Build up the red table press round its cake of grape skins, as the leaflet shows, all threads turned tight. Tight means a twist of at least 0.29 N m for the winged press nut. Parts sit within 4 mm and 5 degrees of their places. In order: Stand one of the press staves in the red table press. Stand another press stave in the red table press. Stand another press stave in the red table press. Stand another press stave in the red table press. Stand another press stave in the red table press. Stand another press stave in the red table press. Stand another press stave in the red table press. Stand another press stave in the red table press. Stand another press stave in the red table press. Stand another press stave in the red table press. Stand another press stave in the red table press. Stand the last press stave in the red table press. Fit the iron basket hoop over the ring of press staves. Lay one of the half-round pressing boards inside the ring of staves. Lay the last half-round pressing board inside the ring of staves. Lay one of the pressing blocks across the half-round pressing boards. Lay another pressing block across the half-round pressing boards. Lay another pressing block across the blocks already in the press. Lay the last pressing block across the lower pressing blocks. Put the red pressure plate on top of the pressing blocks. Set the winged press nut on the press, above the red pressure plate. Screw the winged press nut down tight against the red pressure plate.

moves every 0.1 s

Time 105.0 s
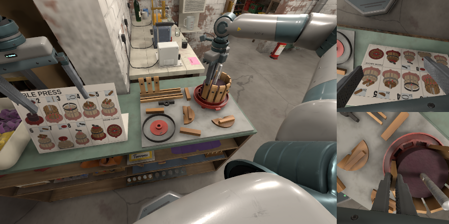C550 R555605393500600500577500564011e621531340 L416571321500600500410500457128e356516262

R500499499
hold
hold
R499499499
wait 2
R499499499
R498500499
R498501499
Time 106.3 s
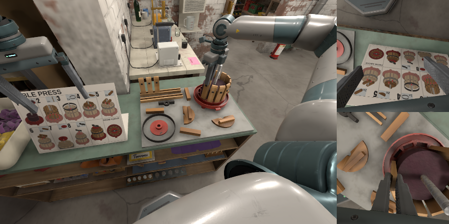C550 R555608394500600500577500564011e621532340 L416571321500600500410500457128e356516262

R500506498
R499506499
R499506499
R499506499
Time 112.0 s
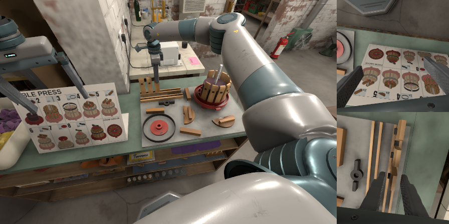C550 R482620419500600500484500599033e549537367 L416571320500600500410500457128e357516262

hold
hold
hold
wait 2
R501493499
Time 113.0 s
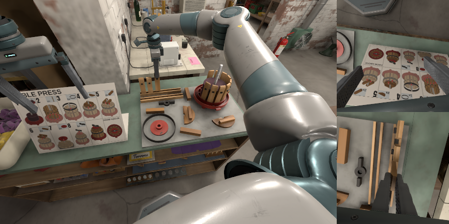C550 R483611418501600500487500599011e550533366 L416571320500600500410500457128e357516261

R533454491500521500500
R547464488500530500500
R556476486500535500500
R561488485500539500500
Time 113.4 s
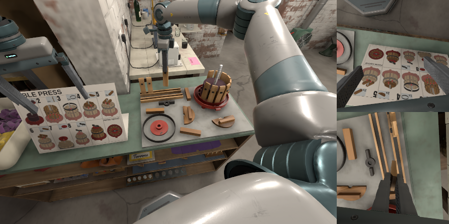C550 R499600415500600500522499598011e564524364 L416571320500600500410500457128e357516262

R563496485500540500500
R564500484499541500500
R564502484499541500500e555498483
R563503483499541500500
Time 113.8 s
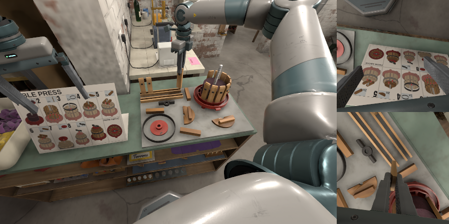C550 R520600410500600500564500577011e585523359 L416571321500600500410500457128e356516262

R563503484500541500500
R561504484500540500500
R559505485500539500500
R552506487500534500500
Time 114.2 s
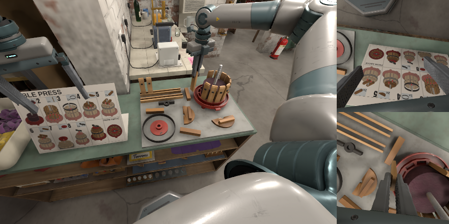C550 R540602405499600500592500540011e603524351 L416571321500600500410500457128e356516262

R543507488499528499500
R530508491499520499500
R519509494500513499500
hold
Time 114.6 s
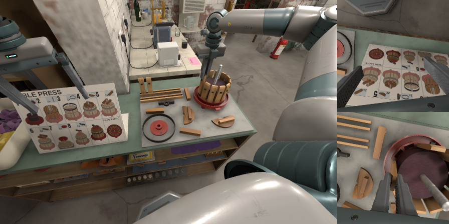C550 R550605403500600500598500518011e613528346 L416571321500600500410500457128e356516262

R504503498500503500500
R501500498
hold
hold
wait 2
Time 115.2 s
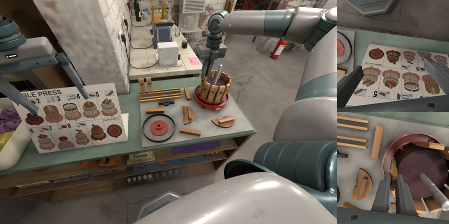C550 R551606403500600500599500516011e614528345 L416571321500600500410500457128e356516262

hold
R498498498
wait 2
R499499499
hold
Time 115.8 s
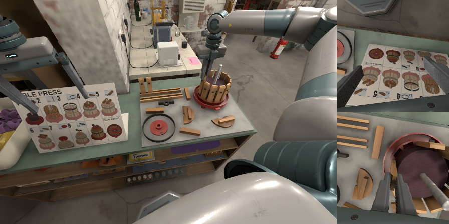C550 R551606403500600500599500516011e613528345 L416571321500600500410500457128e356516262

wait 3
R500499498
R500502498e497497501
R500504498
R500505498
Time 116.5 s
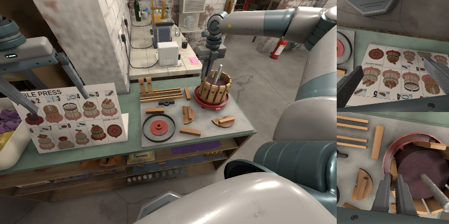C550 R551607403500600500599500516011e613528345 L416571321500600500410500457128e356516262

R499505499
R499506499
R500506499
R500506498
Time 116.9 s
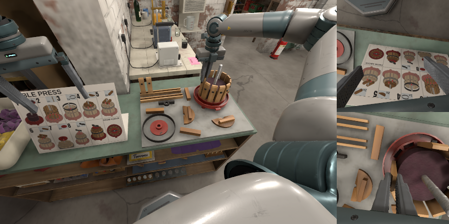C550 R551609403500600500599500516011e613528346 L416571321500600500410500457128e356516262

R500506498
R500506499
R500506499e498507503
R500506499e499509503
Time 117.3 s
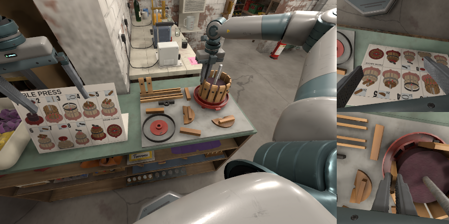C550 R551611403500600500599500516011e613529346 L416571321500600500410500457128e356516262

R500505499e499510503
R500503498
hold
hold
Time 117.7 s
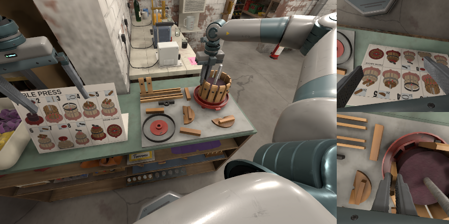C550 R551613403500600500599500516011e614532346 L416571321500600500410500457128e356516262

hold
R500500499500500500522
hold
hold
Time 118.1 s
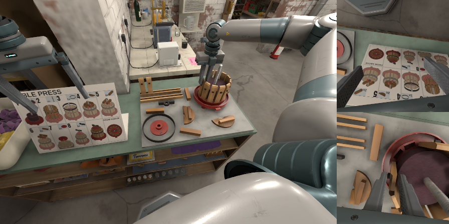C550 R551613403500600500599500516033e614532346 L416571321500600500410500457128e356516262

hold
R499496499
R499486498
R498473499500499500500
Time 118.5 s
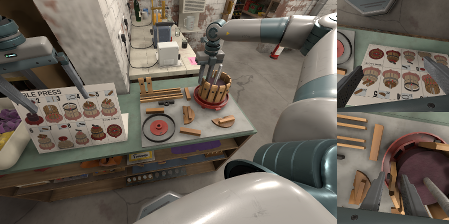C550 R551612403500600500599500516033e614532346 L416571321500600500410500457128e356516262

R491460500500495499500
R481455502500490499500
R463464504500480500500
R449479507500472500500
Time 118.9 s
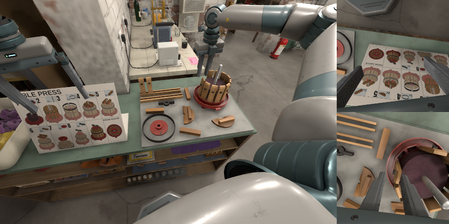C550 R545599404500600500596500527033e610527348 L416571321500600500410500457128e356516262

R439494509500466500500e448489527
R435503510500464500500e442493528
R433506510500464500500
R433508509501464500500
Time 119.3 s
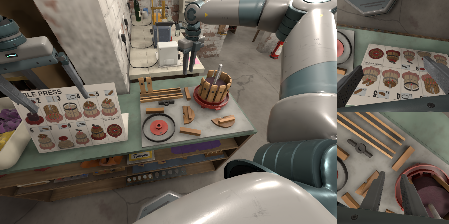C550 R525599407500600499578500562033e592524356 L416571321500600500410500457128e357516262

R434507509501464501500
R434508509501463501500
R434508509500463501500
R434508510500463500500
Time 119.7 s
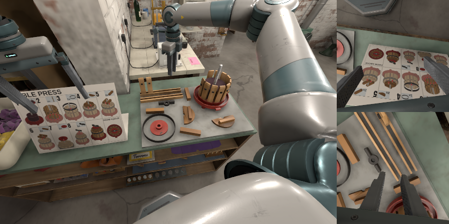C550 R502602411500600499545500589033e572526363 L416571321500600500410500457128e357516262

R434508510501464500500
R435508510501464501500
R440509508501467501500e433513504
R447509507501470501500
